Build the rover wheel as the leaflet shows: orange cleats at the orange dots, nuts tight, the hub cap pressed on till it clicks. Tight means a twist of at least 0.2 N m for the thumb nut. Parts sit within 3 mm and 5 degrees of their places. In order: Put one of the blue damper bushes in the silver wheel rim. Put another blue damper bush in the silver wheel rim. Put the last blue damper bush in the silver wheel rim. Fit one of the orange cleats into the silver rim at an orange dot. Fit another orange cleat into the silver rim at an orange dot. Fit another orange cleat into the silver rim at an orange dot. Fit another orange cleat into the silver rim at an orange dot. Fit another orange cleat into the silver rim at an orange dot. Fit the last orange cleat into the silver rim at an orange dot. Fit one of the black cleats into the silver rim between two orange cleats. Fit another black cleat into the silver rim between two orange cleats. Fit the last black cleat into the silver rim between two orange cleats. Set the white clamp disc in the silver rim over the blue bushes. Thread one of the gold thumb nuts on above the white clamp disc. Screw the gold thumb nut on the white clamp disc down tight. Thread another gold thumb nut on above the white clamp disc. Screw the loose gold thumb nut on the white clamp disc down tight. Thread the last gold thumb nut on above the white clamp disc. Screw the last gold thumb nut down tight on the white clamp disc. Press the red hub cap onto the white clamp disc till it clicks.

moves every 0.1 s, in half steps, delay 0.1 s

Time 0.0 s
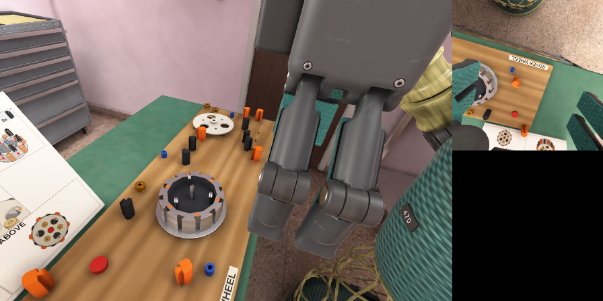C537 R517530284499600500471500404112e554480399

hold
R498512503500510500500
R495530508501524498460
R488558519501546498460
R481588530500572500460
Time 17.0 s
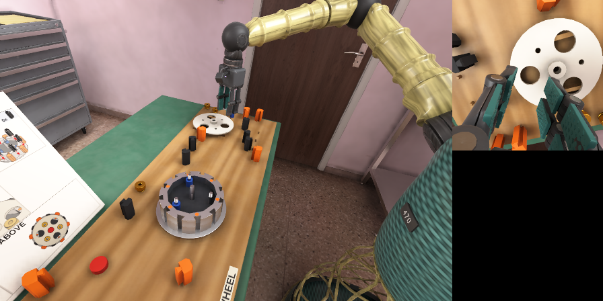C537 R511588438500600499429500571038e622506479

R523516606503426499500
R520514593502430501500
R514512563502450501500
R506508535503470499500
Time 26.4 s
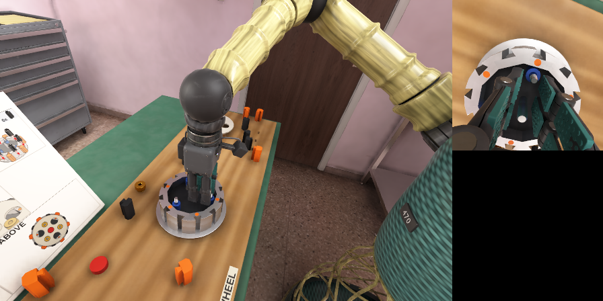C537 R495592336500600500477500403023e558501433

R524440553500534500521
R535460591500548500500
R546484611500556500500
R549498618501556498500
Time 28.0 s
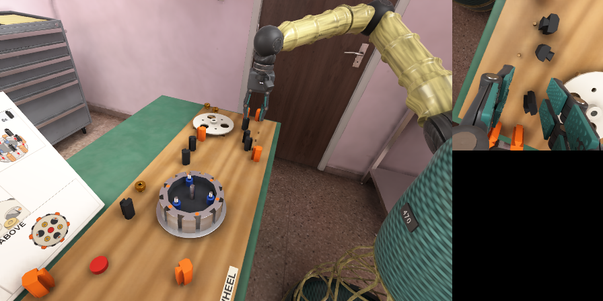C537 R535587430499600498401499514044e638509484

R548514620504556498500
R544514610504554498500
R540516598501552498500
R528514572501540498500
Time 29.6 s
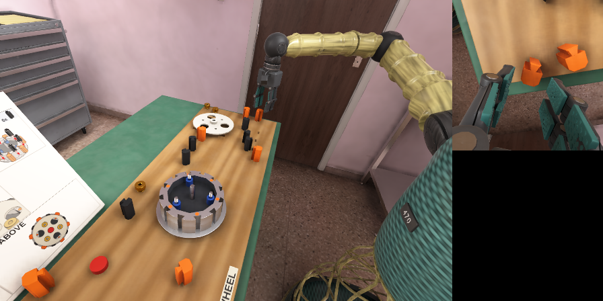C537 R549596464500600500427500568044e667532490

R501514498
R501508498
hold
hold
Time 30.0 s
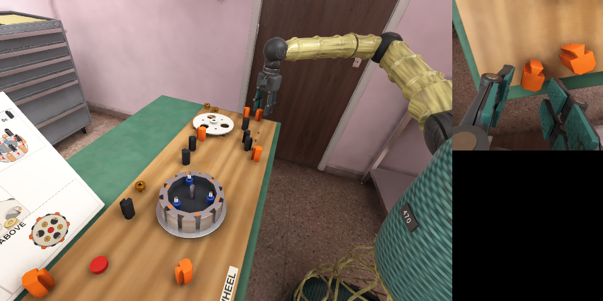C537 R549599464500600500428500569044e666533491

R498498499502500501460
R498498499502500501460
R501498498500500500460
R501498498500500500469
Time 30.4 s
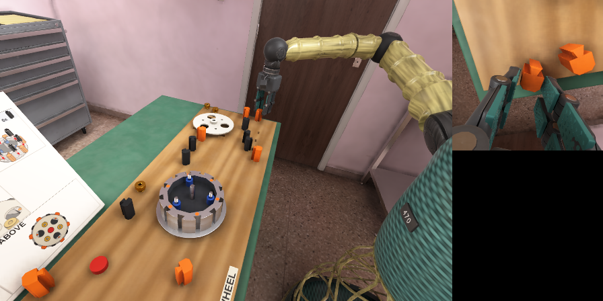C537 R549599464500600500428500569023e667533491

hold
hold
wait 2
R499478497
R496456491
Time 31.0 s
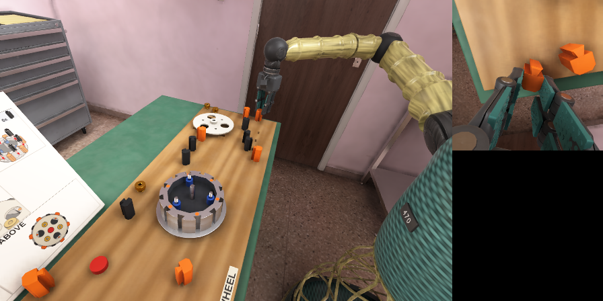C537 R549599464500600500428500569022e667533491

R487436468
R478426441
R468434416
R462450398
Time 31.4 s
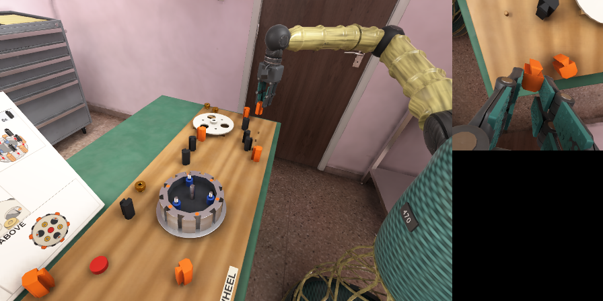C537 R546584455500600501428499569022e659520488

R460464390
R458476386e418430472
R456484385
R456490385
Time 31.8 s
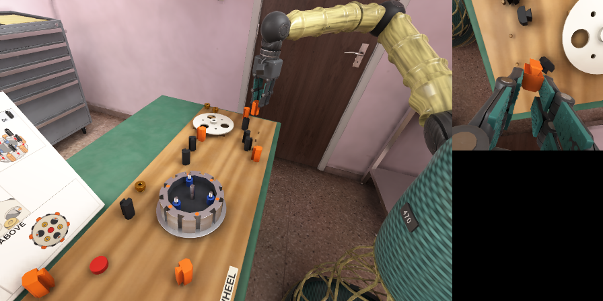C537 R538578434500600501428499569022e646507484

R456494385
R458496383
R456500385
R455504384497498501500
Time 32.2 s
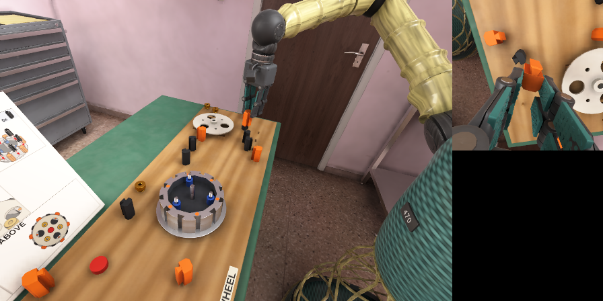C537 R527576406500600501428499569022e620490470

R455506384
R456508385
R456510385
R455512387
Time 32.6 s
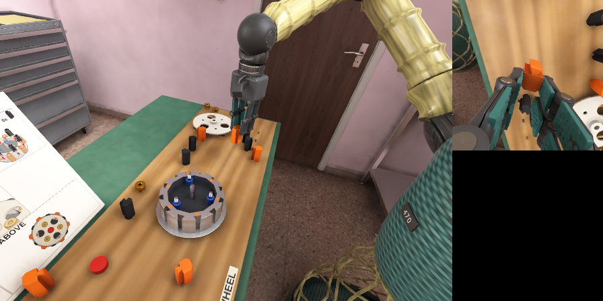C537 R517578380500600501427500568022e598481455

R459516396
R465516409
R475514435499500502500
R485512460
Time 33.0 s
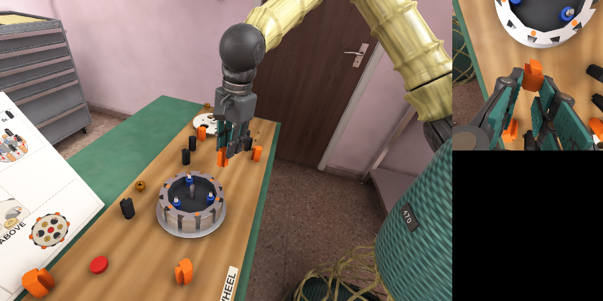C537 R508581359500600500427500568022e582479441

R492508483
R498506496
R500504500
hold
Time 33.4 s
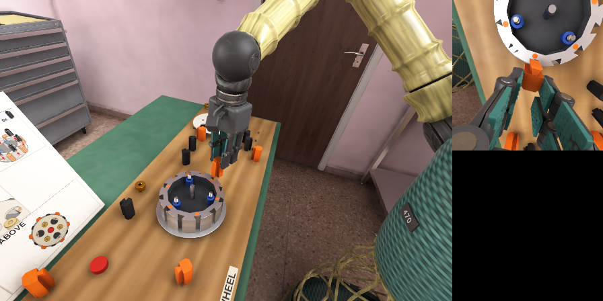C537 R507583355500600500427500568022e580479439

hold
hold
R502504501
R501508503
R499510502
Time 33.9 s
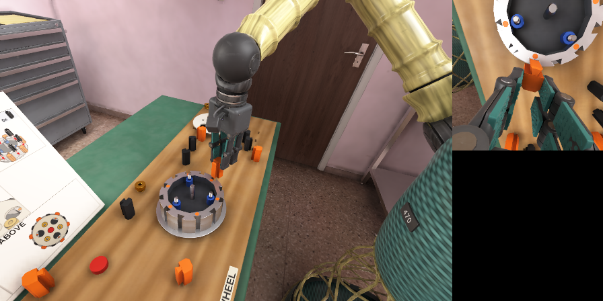C537 R507583355500600500427500568022e580480439

R500508500
R501508498
R501508498
R500506500
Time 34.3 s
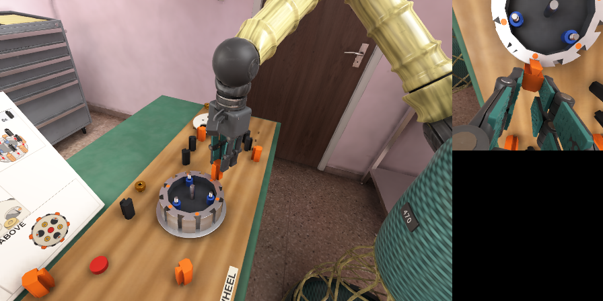C537 R507586355500600500427500568022e579480439

hold
hold
hold
R499516497
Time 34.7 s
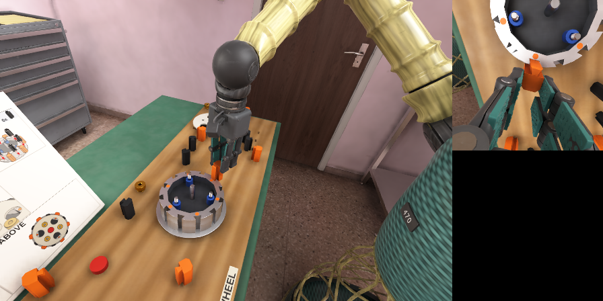C537 R507586356500600500427500568022e579480439

R501532498
R500540500
R500538500
R500528500
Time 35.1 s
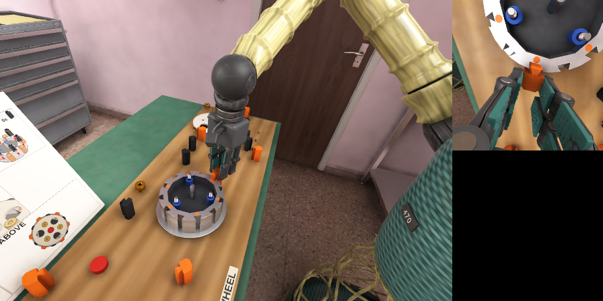C537 R507593356500600500427500568022e577482439

R501518498500500500510
R501510498
hold
hold
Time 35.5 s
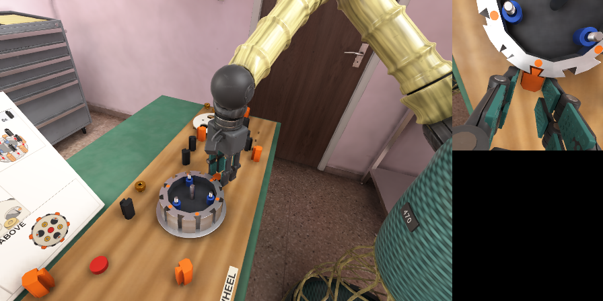C537 R507597355500600500427500568032e575484439

hold
hold
R500480500
R504462505500504500500
R528462527500528500500
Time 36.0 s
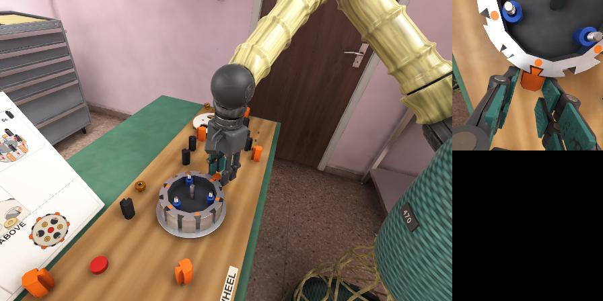C537 R507594356500600500427500568032e577483439

R553472555500554500512
R570480572500566500500
R578488580500570500500
R578496582501570498500
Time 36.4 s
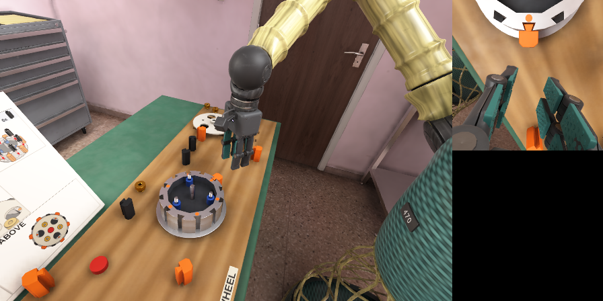C537 R517589366499600500454500589043e590477445

R578500582501568498500
R574506575501564498500
R564512564501558498500
R542516543502542497500
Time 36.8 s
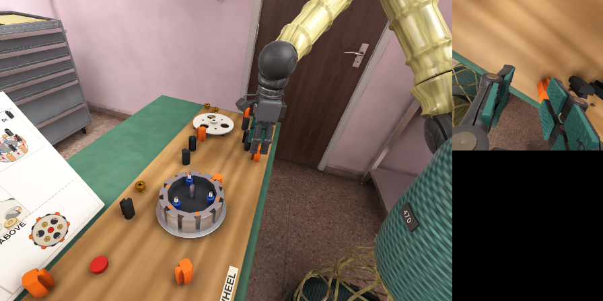C537 R536589385499600499509501600044e617473457

R521516523502526497500
R508510510503512499500
hold
hold
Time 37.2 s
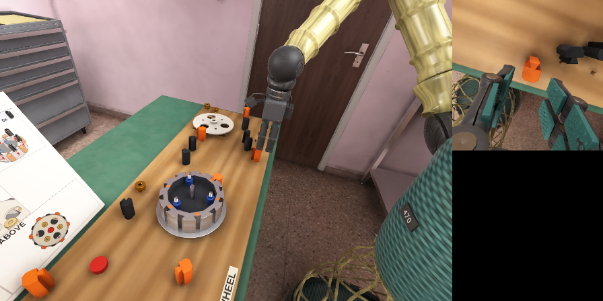C537 R540592390500600500526500596044e619473457

R498500499
hold
hold
R499510497
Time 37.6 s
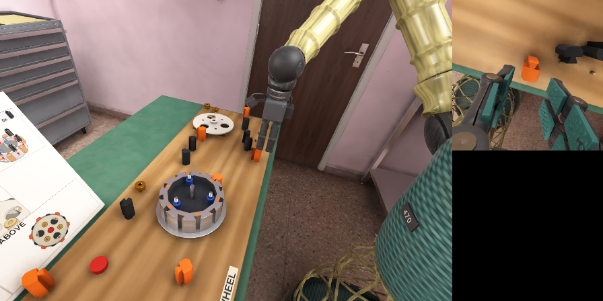C537 R540592390500600500526500596044e619472457

R499520497500498500500
R498526499500496500500
R500526500
R500520500
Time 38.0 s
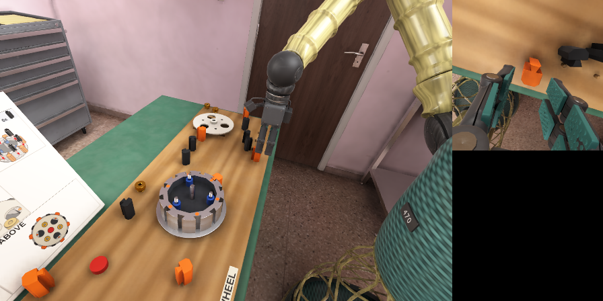C537 R540596390500600500525500597044e616474457

R501512498
hold
hold
R500500500500500500460
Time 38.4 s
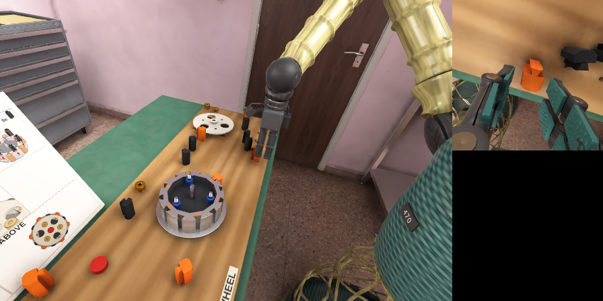C537 R540599390500600500525500597044e615474457

R498500499500500500460
R498500499500500500460
hold
hold
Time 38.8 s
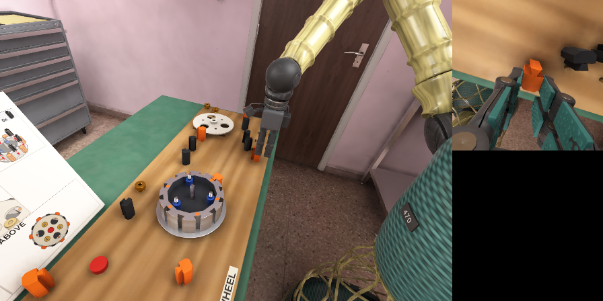C537 R540599390500600500525500597022e615474457

hold
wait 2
R497482493500502500500
R490464482500508500500
R477456455501520498500
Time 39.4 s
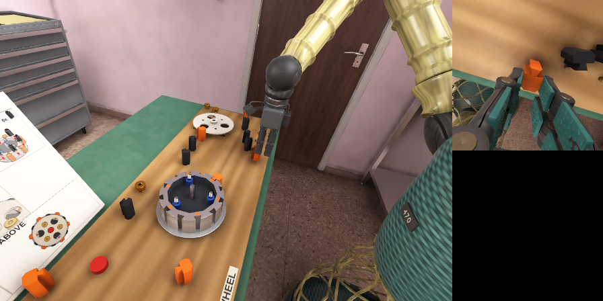C537 R539596389500600500526500597022e615473456

R460454428501532498500
R449456411500536500500
R446458405500536500500
R446462402499536502500
